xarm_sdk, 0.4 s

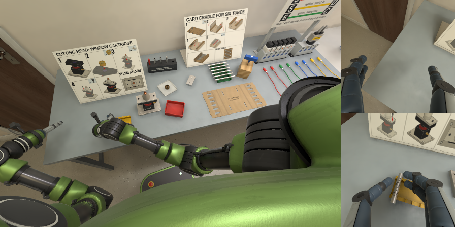R 503 209 58, 73 6 -68, 21 -97 14, 23, tips 0 -21 145, 12 19 147, -12 19 147. L 493 471 122, 60 21 -77, 35 -94 2, 126, tips 0 75 145, 12 -74 147, -12 -74 147. Base. Camera 92 -18 755, 43 -15 -89, -32 -95 0
right.set_servo_cartesian([503.1, 208.8, 57.6, 168.4, -45.9, 20.7])
right.set_gripper_position(154)
right.move_thumb(0.0, -20.7, 145.4)
right.move_index(11.5, 19.3, 146.5)
right.move_middle(-11.5, 19.4, 146.7)
left.set_servo_cartesian([493.0, 471.4, 122.2, 178.8, -39.5, 21.4])
left.set_gripper_position(850)
left.move_thumb(0.0, 75.2, 145.4)
left.move_index(11.5, -74.1, 146.5)
left.move_middle(-11.5, -74.1, 146.5)
base.move(0.0, 0.0, 0.0)

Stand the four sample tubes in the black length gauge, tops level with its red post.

right.set_servo_cartesian([501.3, 208.6, 37.3, 168.3, -45.8, 20.2])
right.set_gripper_position(50)
right.move_thumb(0.0, -14.1, 143.4)
right.move_index(11.5, 13.7, 145.0)
right.move_middle(-11.5, 13.7, 145.2)
left.set_servo_cartesian([493.1, 471.2, 122.2, 178.8, -39.5, 21.5])
base.move(0.0, -0.1, 0.0)
